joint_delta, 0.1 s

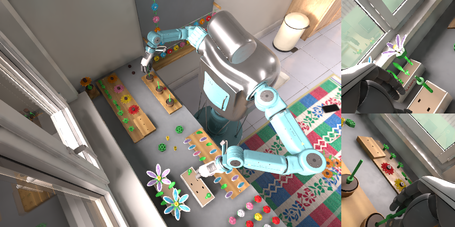R joints -29 40 49 129 69 -73 -17, 329 -447 127, 0 0 -100, 97 24 0, 14, tips 15 33 124, 24 61 125, 6 61 125. L joints 78 81 -71 128 63 -58 39, 471 312 202, 0 0 -100, -97 25 0, 28, tips 15 -25 124, 24 -68 126, 6 -68 125. Torso joints 228. Base. Camera 705 420 1248, -24 -40 -88, -82 57 -3

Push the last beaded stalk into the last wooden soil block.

R500500500499500500500494t500504500i500497500m500496500 L500500500500500500500499t500501500i500500500m500500500
